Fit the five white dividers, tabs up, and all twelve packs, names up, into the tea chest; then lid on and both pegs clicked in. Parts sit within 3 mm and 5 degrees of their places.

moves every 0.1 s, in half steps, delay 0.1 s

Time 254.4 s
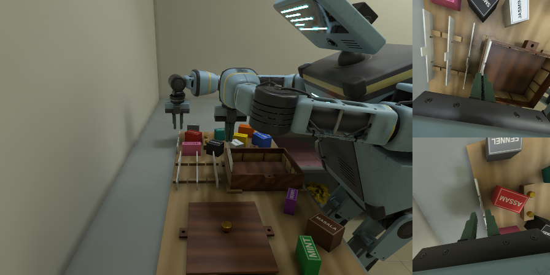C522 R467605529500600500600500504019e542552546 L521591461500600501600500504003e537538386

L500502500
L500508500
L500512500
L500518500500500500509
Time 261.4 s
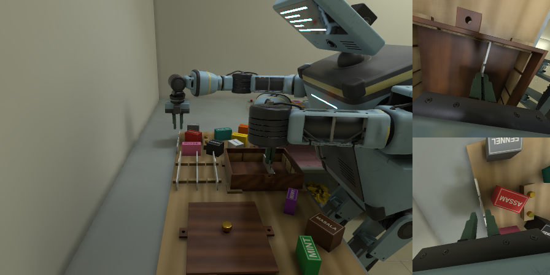C522 R467605529500600500600500504019e542552546 L561614463500600502600500504003e537548390

hold
L500504500500500500515
hold
hold
hold
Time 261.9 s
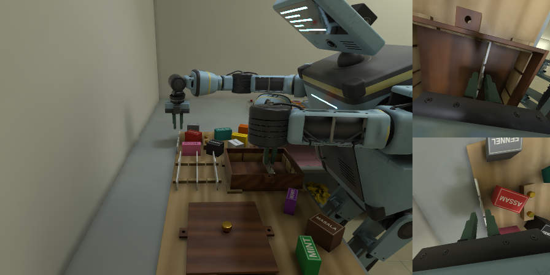C522 R467605529500600500600500504019e542552546 L561614463500600501600500504016e537548390

L500498500
R502504500498500500500 L500492500
R502508500498502500500 L500484500
R502520500 L500472500
R502528500 L500460500
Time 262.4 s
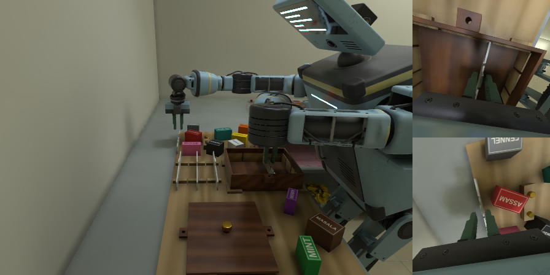C522 R467606529500600499600500503019e542553547 L561613463500600502600500504018e537547390

R502534500498500500500 L500454500
R500530500 L500456500
R500522500 L502466500
R500514500 L502480500
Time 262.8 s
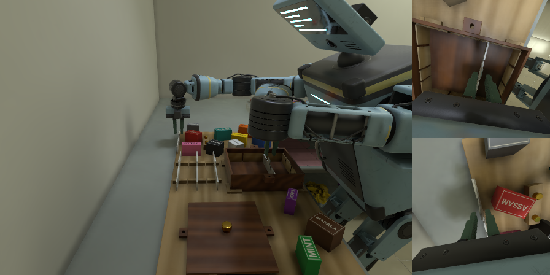C522 R467612529500600499600500503019e543556547 L561603463500600502600500504018e537543389

L500490500
hold
hold
R500500500500500500481
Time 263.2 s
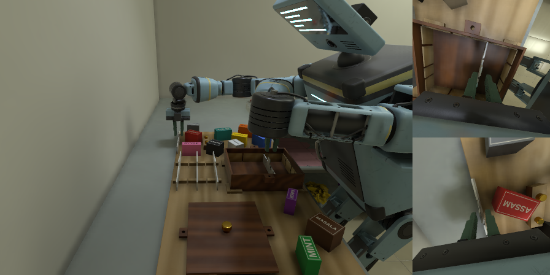C522 R467614529500600499600500503019e543557547 L561601463500600502600500504018e537541389

hold
hold
hold
hold
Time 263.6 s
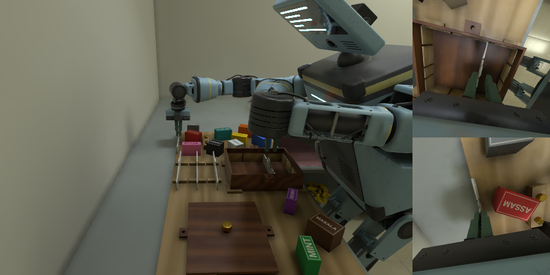C522 R467614529500600499600500503003e543557547 L561601463500600502600500504018e537541389

hold
R500488500 L496488494500500500503
R500472500 L491474482
R502446496 L476458455
R508430490 L461452426
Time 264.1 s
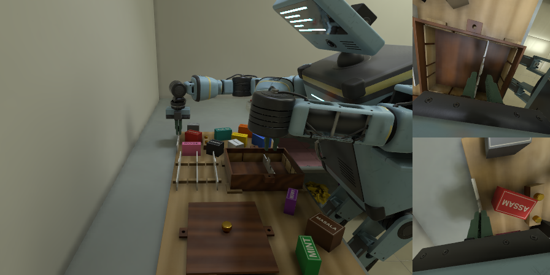C522 R467611529500600498600501503003e543556547 L560598461500600502600500504021e537540387

R525420475e509464520 L450464402e508478390
R544424458502500500500e517468529 L442486390
R566440438e521480535 L438498384498500500500
R583464423e521494533 L440504382
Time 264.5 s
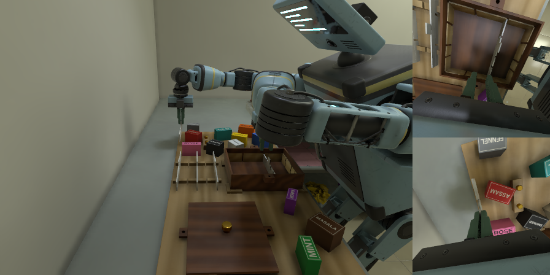C522 R472595524499600499600501503003e545549551 L550591442500600502600500504021e539536365

R591486413 L440504384
R593496411 L438504386
R595506412500500498500 L438506386
R593506411 L438504384e557506414
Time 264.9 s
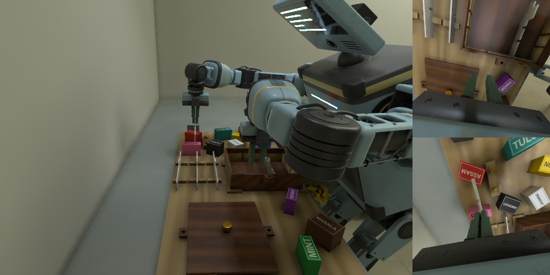C522 R491590506499600500600501503003e549549556 L537592417500600502600500504021e547539340

R593506409 L440504388e557502426
R595506410500500498500 L446504396
R595508410 L457506416
R593506409e472498457 L470504443
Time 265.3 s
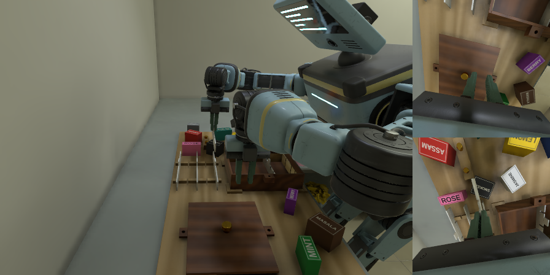C522 R511591488499600501600501503003e547551554 L525593393500600501600500504021e559541323

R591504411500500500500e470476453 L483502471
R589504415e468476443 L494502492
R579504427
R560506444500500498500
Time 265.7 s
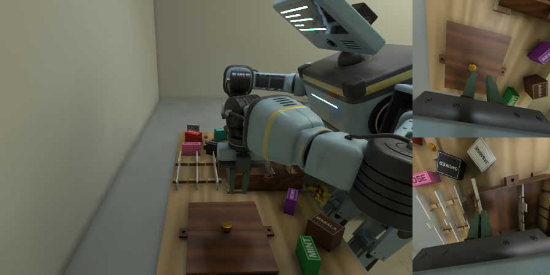C522 R531591469498600502600502503003e541548544 L521593384500600501600500504021e563542320

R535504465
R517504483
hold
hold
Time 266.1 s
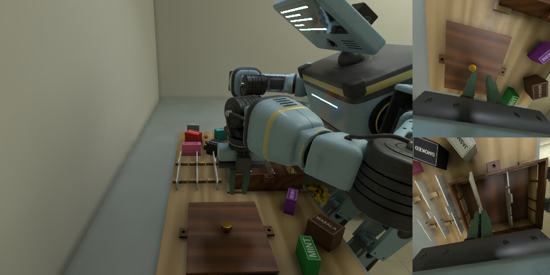C522 R540592461499600502600501503003e538548536 L521594385500600501600500504021e563542320

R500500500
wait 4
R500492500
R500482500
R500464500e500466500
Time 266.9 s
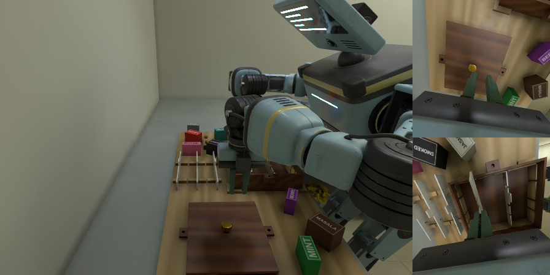C522 R540592461499600502600501503003e537548536 L521594385500600501600500504021e563542320

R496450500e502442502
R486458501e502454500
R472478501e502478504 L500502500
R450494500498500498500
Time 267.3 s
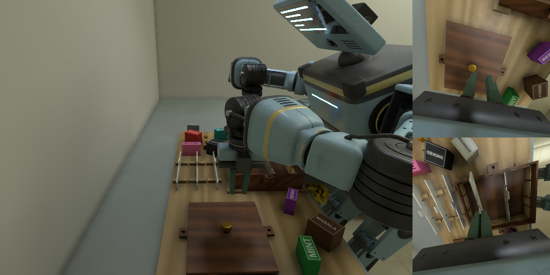C522 R538583461499600502600501503003e538540536 L521594385500600501600500504021e563542320

R432502497496500500500
R434510498496500500500
R446510500
R468506501498500500500
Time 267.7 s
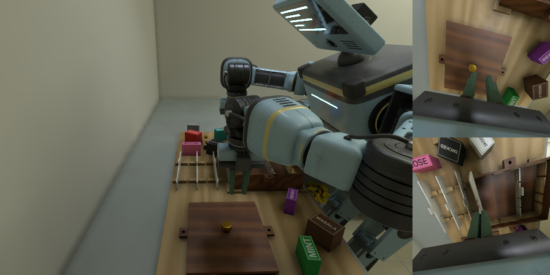C522 R525584460500600499600500503003e538540536 L521594385500600501600500504021e563542320

R486502499
hold
R496500500500502504500
R498500500
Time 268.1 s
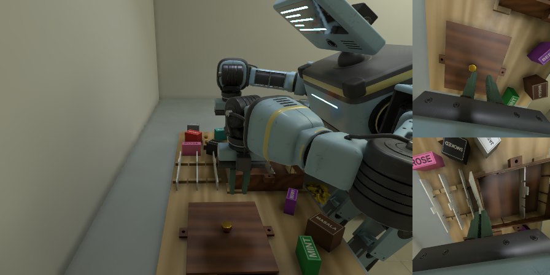C522 R522584461501600499600499504003e537541536 L521594385500600501600500504021e563542320

hold
R498500500500502502509
hold
R498502500
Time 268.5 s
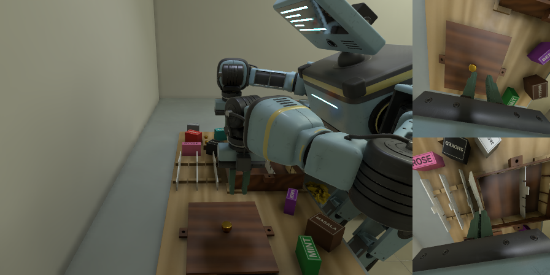C522 R522584461501600499600499504003e537541536 L521594385500600501600500504021e563542320

R500506500500502502509
R500510500
R500516500
R498522500
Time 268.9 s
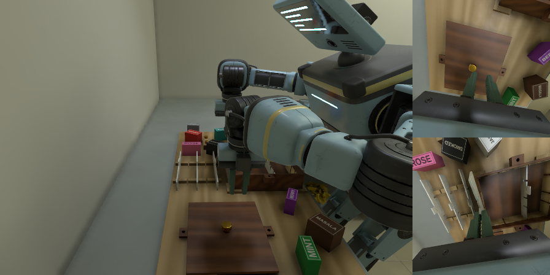C522 R522586460500600499600500503004e537542536 L521594385500600501600500504021e563542320

R500526500
R500526500
R500528500
R500530500500500500509
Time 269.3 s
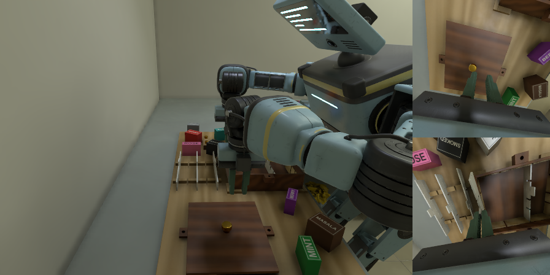C522 R522591461500600499600500503005e537545536 L521594385500600501600500504021e563542320

R498528500
R498522500
R500518500
R500514500
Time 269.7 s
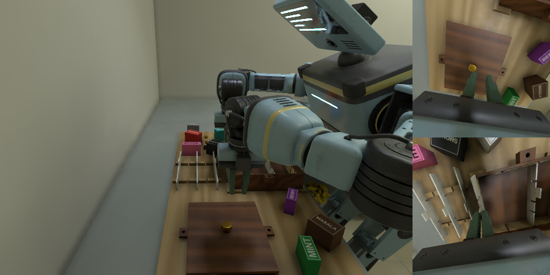C522 R522597461500600499600500503005e538548536 L521594385500600501600500504021e563542320

R498508500
hold
hold
hold
R500496500500500500490
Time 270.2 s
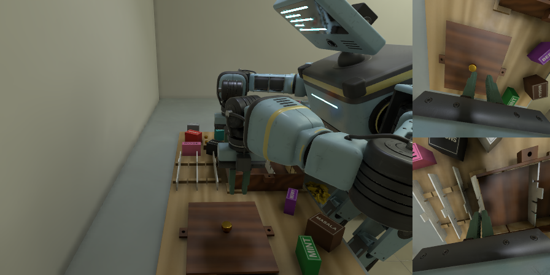C522 R522598461500600499600500503005e538549537 L521594385500600501600500504021e563542320

R504486500
R516476501
R532472503502500502500e502476506
R558482504
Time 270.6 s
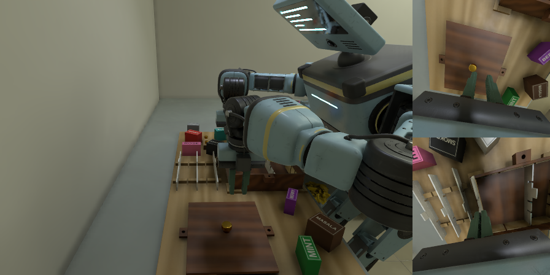C522 R524595461501600499600499503003e538548537 L521594385500600501600500504021e563542320

R574494505504500502500
R568502505
R548504504
R524502503
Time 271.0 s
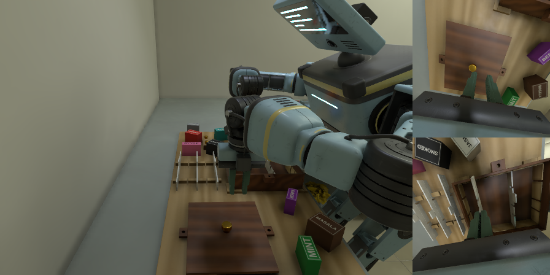C522 R538593462499600501600501503003e538545538 L521594385500600501600500504021e563542320

hold
R500500500
hold
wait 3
R500492500
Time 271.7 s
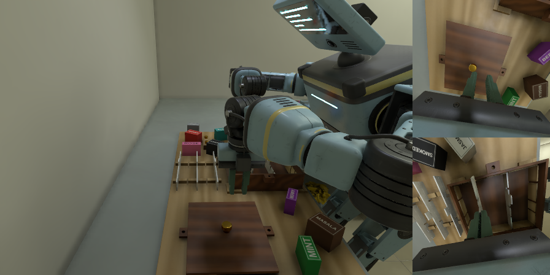C522 R540594462500600501600500503003e538546538 L521594385500600501600500504021e563542320

R500486500
R490482500
R476484499
R452492496498502498500
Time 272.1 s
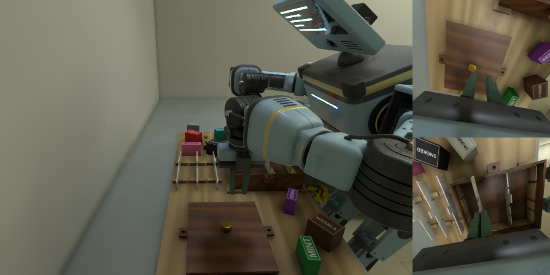C522 R538591462500600501600500503003e538545538 L521594385500600501600500504021e563542320

R432500493
R428504493498500500500
R440506494e496498490
R464504497498500502500
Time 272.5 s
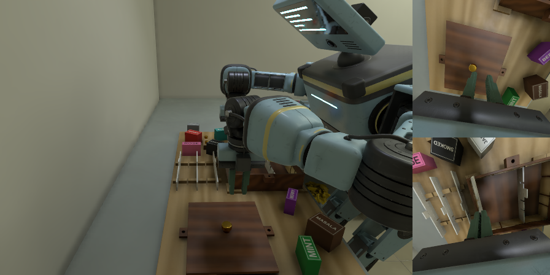C522 R525591461501600500600499503003e538545537 L521594385500600501600500504021e563542320

R484500499
hold
R500500500
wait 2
R500502500500500500509
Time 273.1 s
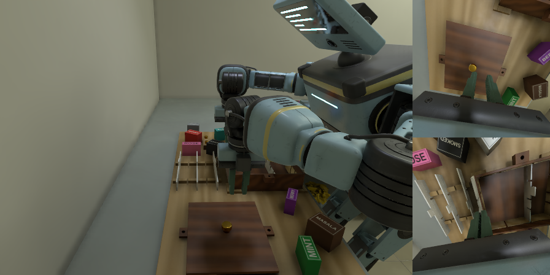C522 R522591460500600499600500503003e537545536 L521594385500600501600500504021e563542320

R500506500
R502512500
R502516500
R500520500498500498509
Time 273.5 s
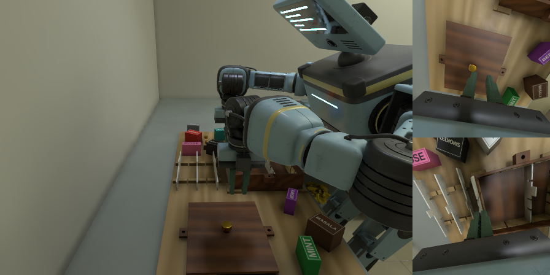C522 R522592460500600499600500503003e537545536 L521594385500600501600500504021e563542320

R500522500
R500522500500500500500
R500518500
R500516500
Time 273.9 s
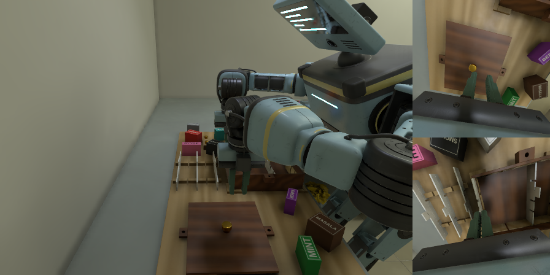C522 R522596460501600498600499503004e538548537 L521594385500600501600500504021e563542320

R500510500
R500506500
hold
hold
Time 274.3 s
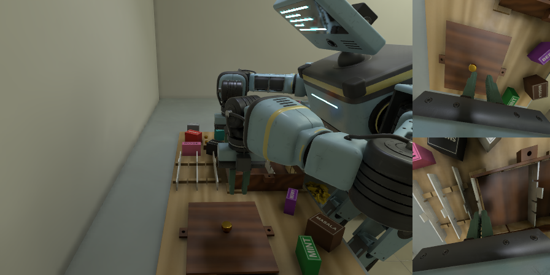C522 R522598460501600498600499503004e538549537 L521594385500600501600500504021e563542320

hold
R500494500500500500490
R502486500
R516476501502500500500
R536476501
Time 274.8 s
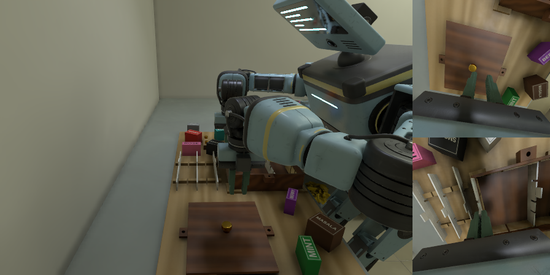C522 R522597460501600498600499503003e538548537 L521594385500600501600500504021e563542320

R560486502502498500500
R574496505504500500500e502492506
R566502504e500492500
R548502502
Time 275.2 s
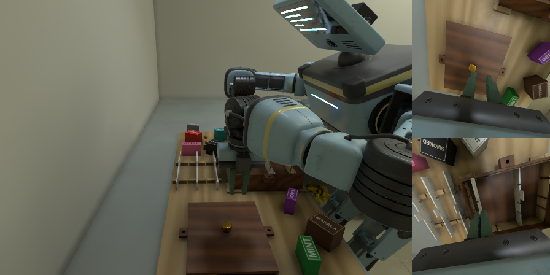C522 R534594461500600501600500503003e538546537 L521594385500600501600500504021e563542320

R526502501
hold
R500502500
hold
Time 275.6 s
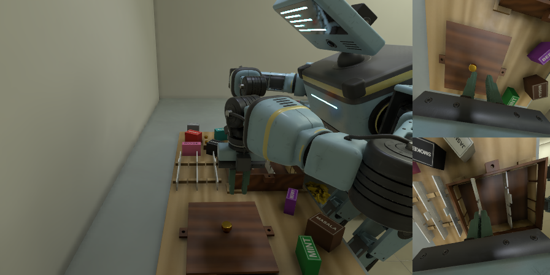C522 R540594461500600501600500503003e538546538 L521594385500600501600500504021e563542320

hold
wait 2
R500504498500498500505
R500508498
R498512500
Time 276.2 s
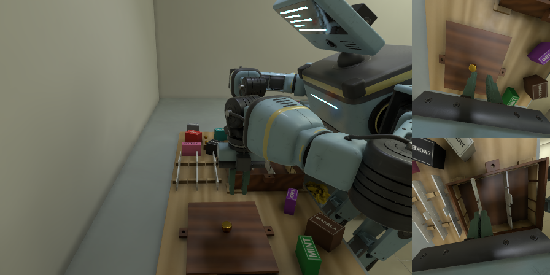C522 R540595461501600501600499504003e538546537 L521594385500600501600500504021e563542320

R498514500
R500514500
R502512500
R500506498
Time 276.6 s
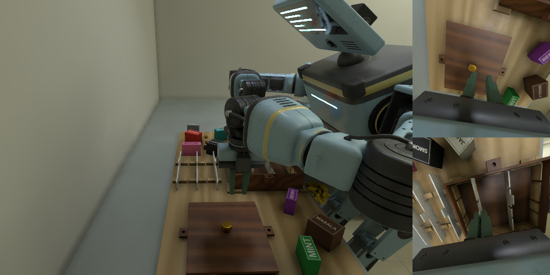C522 R540597461501600501600499504003e538548537 L521594385500600501600500504021e563542320

R500502496502500498500
R500506496502500494500
R500512498500500490500
R498518502496500490500
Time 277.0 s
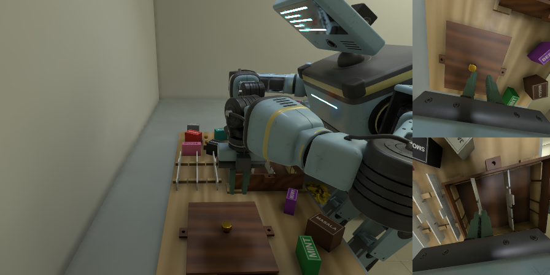C522 R540599461503600502600496503003e537549536 L521594385500600501600500504021e563542320

R498522504494500490500
R500522502
R500518500498500498500
R498512500
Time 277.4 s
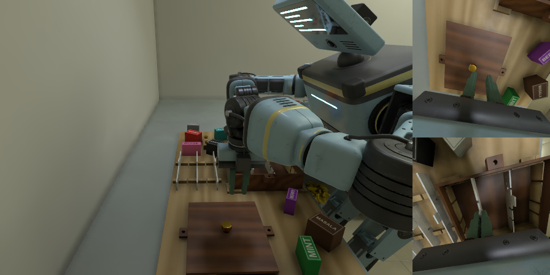C522 R540603461509600500600491504003e538552538 L521594385500600501600500504021e563542320

hold
R496506502
R494506502
R492506502
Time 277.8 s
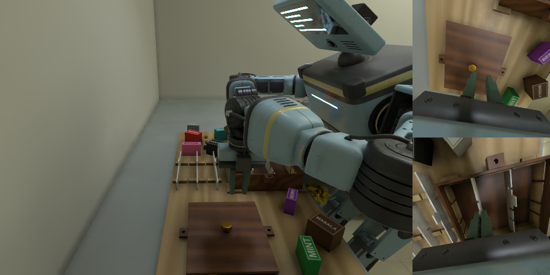C522 R540603461510600499599490504003e539553538 L521594385500600501600500504021e563542320

L498500500
R498504500500500504500
R500502500500500510500
R502502500500500512500
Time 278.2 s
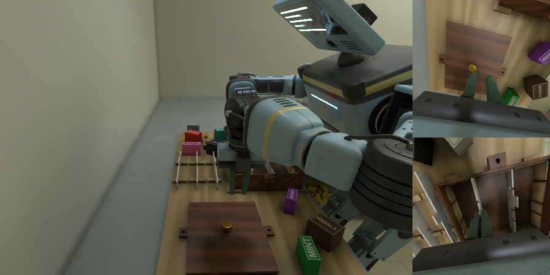C522 R539604461508600499600492504003e539553538 L521594385500600501600500504021e563542320

R504504500500500510500
R504510500500500508500
R502512500
R500508500500500502500
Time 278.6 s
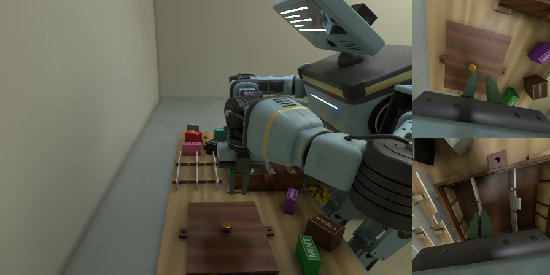C522 R540606461501600499600499504003e539554539 L521594385500600501600500504021e563542320

R500502500
hold
hold
R500508500
R500518500
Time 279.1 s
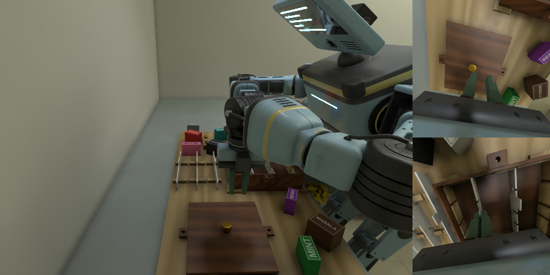C522 R540607461501600499600499504003e539554539 L521594385500600501600500504021e563542320

R500526500
R500528500
R500524500
R500518500
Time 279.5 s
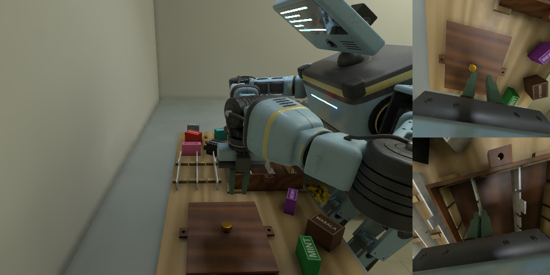C522 R540611461501600499600499504003e539557539 L521594385500600501600500504021e563542320

hold
hold
R500502500500500500515
hold
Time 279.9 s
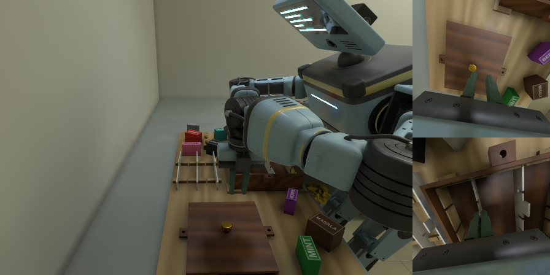C522 R540613461501600499600499504003e539558539 L521594385500600501600500504021e563542320

hold
hold
R500498500
R500488500
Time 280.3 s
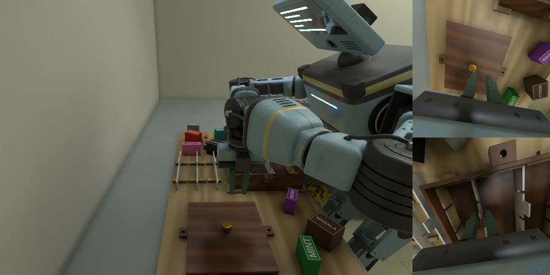C522 R540614461501600499600499504018e539558539 L521594385500600501600500504021e563542320

R500474500e498478500
R498456500
R492444500500500500503
R470460499
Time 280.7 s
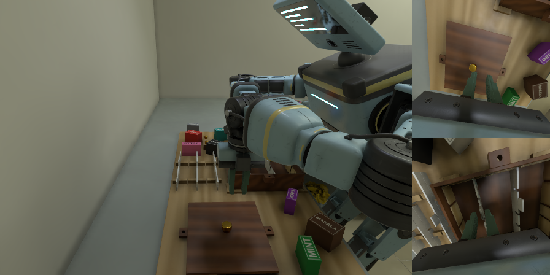C522 R540607461501600499600499504018e539554539 L521594385500600501600500504021e563542320

R442482500
R412500499
R392504498
R398506500
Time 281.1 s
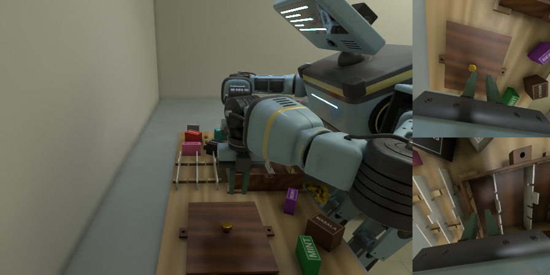C522 R525603461501600499600499504021e538552538 L521594385500600501600500504021e563542320

R418506499e493494482
R450504500500502502500
R476502499
R492502500500500502500
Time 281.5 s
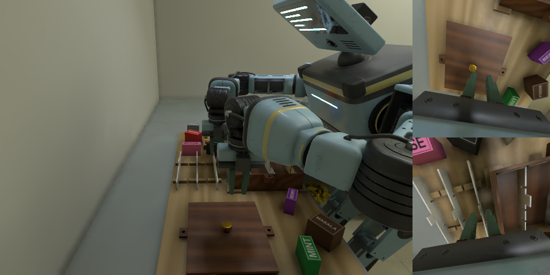C522 R510604461501600499600499503021e537551534 L521594385500600501600500504021e563542320

hold
hold
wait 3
R502504498
R502512498
